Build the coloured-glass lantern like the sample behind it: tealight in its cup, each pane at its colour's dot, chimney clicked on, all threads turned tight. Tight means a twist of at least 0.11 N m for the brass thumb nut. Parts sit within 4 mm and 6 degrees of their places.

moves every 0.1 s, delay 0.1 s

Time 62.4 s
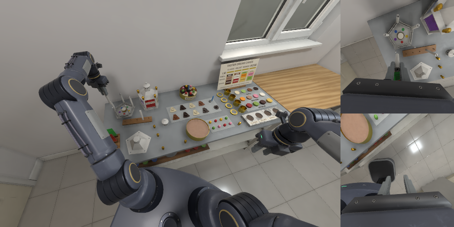C552 R594620292500600500597500476036e584537218 L391630392501600499599499488013e416561318 E514552

L500513499
L501506499
hold
hold
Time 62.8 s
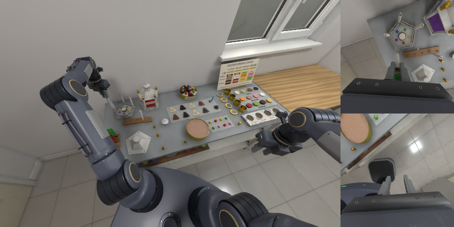C552 R594620292500600500597500476036e584537218 L391635392500600500599500489013e415563319 E514552

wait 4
L500503499
L500507499
L500512499
L500514499
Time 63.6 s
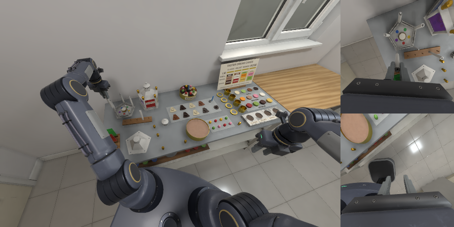C552 R594621292500600500597500476036e584537218 L391637392500600500599500489013e415563319 E514552

L500519498
L500525498
L500536499
L500544499
